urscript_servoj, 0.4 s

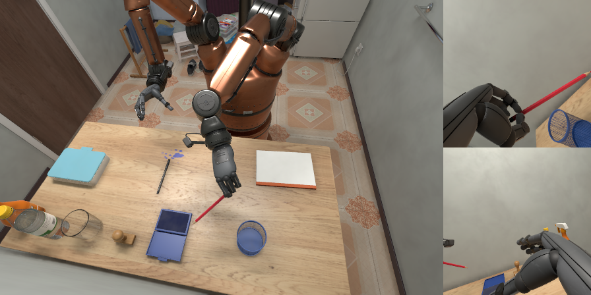R joints 18 23 -9 141 -35 -75 55, 484 -232 223, 72 64 -28, 70 -62 36, 81, tips 13 -10 103, 18 89 104, 3 90 105, -11 90 102. L joints -28 62 -12 57 96 -49 -99, 728 50 226, 35 37 -86, -87 -22 -45, 0, tips 15 -32 90, 16 -47 91, 5 -38 55, -8 -35 49. Torso joints 31. Camera 914 83 706, -54 -14 -83, -17 98 -5
servoj([0.3163, 0.3939, -0.1547, 2.4603, -0.6074, -1.3058, 0.9644]) # right
rq_move(0) # right
set_thumb([0.013, -0.010, 0.103]) # right
set_index([0.018, 0.089, 0.104]) # right
set_middle([0.003, 0.090, 0.105]) # right
set_ring([-0.011, 0.090, 0.102]) # right
servoj([-0.4872, 1.0850, -0.2116, 0.9975, 1.6827, -0.8469, -1.7204]) # left
rq_move(255) # left
set_thumb([0.015, -0.032, 0.090]) # left
set_index([0.016, -0.047, 0.091]) # left
set_middle([0.005, -0.038, 0.055]) # left
set_ring([-0.008, -0.035, 0.049]) # left
set_torso([0.031])

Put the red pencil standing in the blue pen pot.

servoj([-0.4220, 1.0207, -0.2017, 1.0057, 1.6253, -0.7098, -2.0235]) # left
set_thumb([0.016, -0.035, 0.089]) # left
set_index([0.016, -0.043, 0.089]) # left
set_ring([-0.008, -0.035, 0.048]) # left
